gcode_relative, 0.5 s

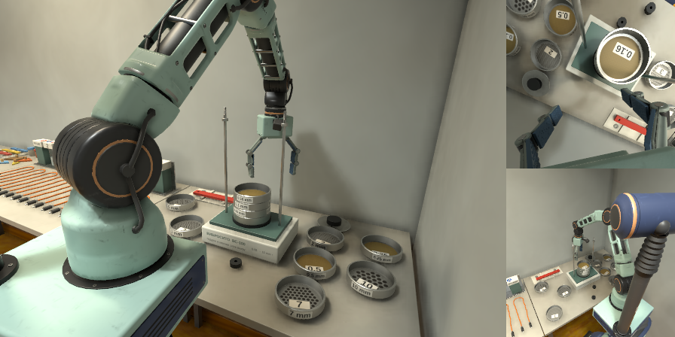R 564 -84 183, -1 1 -100, -59 81 1, 126. Base. Camera -240 -299 465, 90 31 -31, 33 -94 2

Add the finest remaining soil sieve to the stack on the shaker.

G91 G1 X1.4 Y-106.0 Z-27.1 A-0.2 B0.0 C1.3 S126.2
